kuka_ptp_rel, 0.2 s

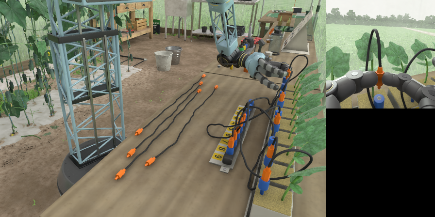R joints -13 88 34 93 12 -95 58, 797 400 159, 100 2 -5, 2 -100 -1, 5, tips 0 -17 158, 30 100 174, 0 12 161, -30 100 174. Torso joints 754. Base. Camera 1195 -618 495, -66 60 -45, 67 74 1

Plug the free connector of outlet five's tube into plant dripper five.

PTP_REL {A1 -0.11, A2 0.32, A3 -0.11, A4 -0.41, A5 -0.08, A6 0.11, A7 0.08}
GRIP(0.0)
SET_thumb({thumb_x 0.0, thumb_y 1.1, thumb_z -0.1})
SET_index({index_x 0.0, index_y -0.9, index_z 0.7})
SET_middle({middle_x 0.0, middle_y -1.0, middle_z -1.0})
